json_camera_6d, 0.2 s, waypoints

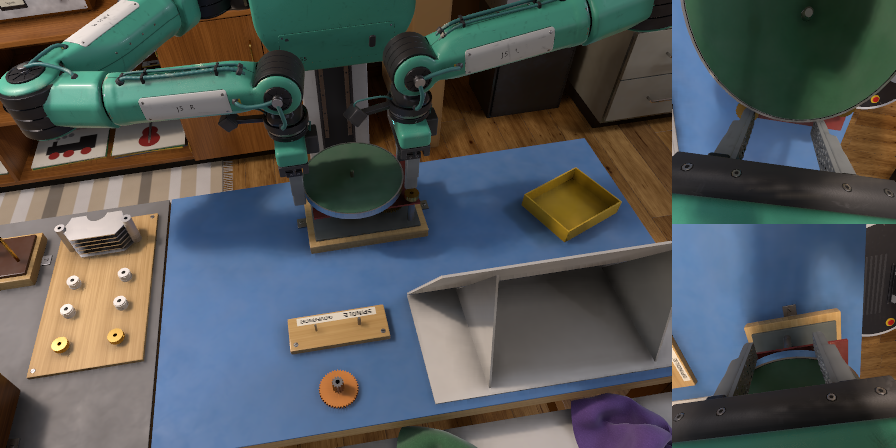R -67 -69 948, 7 65 76, -14 -74 65, 60. L 123 -98 955, 7 65 76, -13 -74 65, 60. Base. Camera 784, -7 -65 -76
{"right": {"position": [-0.067, -0.069, 0.948], "rotation": [-0.988, 0.150, -0.036, -0.137, -0.745, 0.653], "gripper": 0.060}, "left": {"position": [0.123, -0.098, 0.955], "rotation": [-0.989, 0.145, -0.037, -0.134, -0.745, 0.654], "gripper": 0.060}, "base": [0.000, 0.000, 0.000]}

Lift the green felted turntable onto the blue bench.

{"right": {"position": [-0.060, -0.072, 0.947], "rotation": [-0.988, 0.150, -0.035, -0.137, -0.744, 0.654], "gripper": 0.060}, "left": {"position": [0.117, -0.096, 0.955], "rotation": [-0.990, 0.139, -0.031, -0.126, -0.751, 0.648], "gripper": 0.060}, "base": [0.000, 0.000, 0.000]}
